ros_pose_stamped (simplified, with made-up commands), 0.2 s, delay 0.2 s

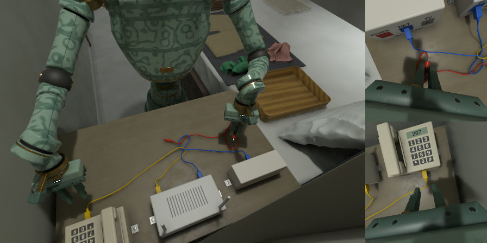R 611 -330 116, 33 6 -94, 18 -98 0, 30. L 456 224 83, 24 -9 -97, -34 -94 0, 10. Base. Camera 799 -56 702, -57 12 -82, 17 98 2
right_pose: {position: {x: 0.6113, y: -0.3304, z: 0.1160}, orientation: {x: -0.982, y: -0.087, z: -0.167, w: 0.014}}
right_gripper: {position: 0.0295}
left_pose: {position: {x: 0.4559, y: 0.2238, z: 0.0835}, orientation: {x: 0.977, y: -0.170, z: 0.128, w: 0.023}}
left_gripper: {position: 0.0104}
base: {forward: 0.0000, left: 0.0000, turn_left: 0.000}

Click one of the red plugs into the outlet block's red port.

right_pose: {position: {x: 0.6113, y: -0.3306, z: 0.1160}, orientation: {x: -0.982, y: -0.087, z: -0.167, w: 0.014}}
left_pose: {position: {x: 0.4881, y: 0.3145, z: 0.0586}, orientation: {x: 0.991, y: 0.044, z: 0.128, w: -0.006}}
left_gripper: {position: 0.0000}
base: {forward: -0.0001, left: 0.0000, turn_left: 0.000}
